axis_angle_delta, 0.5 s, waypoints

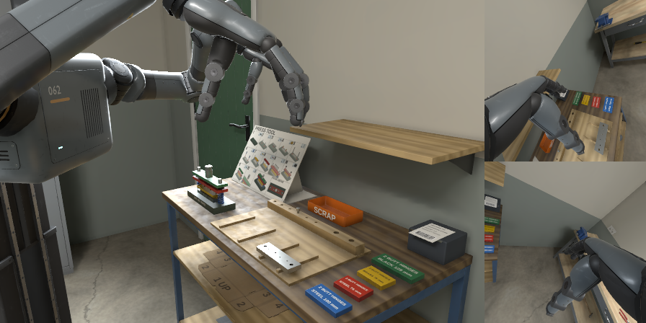R 547 -267 527, 0 0 -100, 100 0 0, 96, tips 17 -13 122, 29 106 123, 6 107 125, -18 107 121. L 518 210 491, 0 0 -100, -100 0 0, 96, tips 17 13 122, 29 -106 123, 6 -107 125, -18 -107 121. Base. Camera 623 -718 590, -18 95 -27, 98 18 -3

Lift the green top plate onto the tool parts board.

right position: -0.2 0.0 0.1; rotation: -0.08 -1.00 -0.04 0.1
left position: -0.1 -0.1 0.1; rotation: -0.04 -1.00 -0.01 0.1
base: 11.3 0.4 3.9
